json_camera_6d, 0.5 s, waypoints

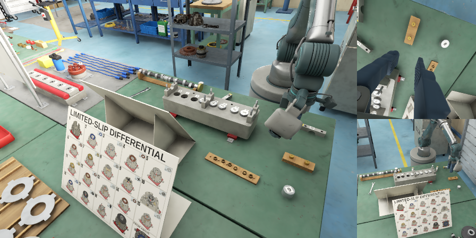R 343 46 655, 6 76 65, -55 57 -61, 41. Base. Camera 633, -7 -76 -64
{"arm": {"position": [0.343, 0.046, 0.655], "rotation": [0.833, 0.317, -0.453, -0.550, 0.570, -0.611], "gripper": 0.041}, "base": [0.000, 0.000, 0.000]}

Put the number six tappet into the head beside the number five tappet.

{"arm": {"position": [0.334, 0.176, 0.607], "rotation": [0.833, 0.313, -0.457, -0.550, 0.563, -0.617], "gripper": 0.041}, "base": [0.000, 0.000, 0.000]}
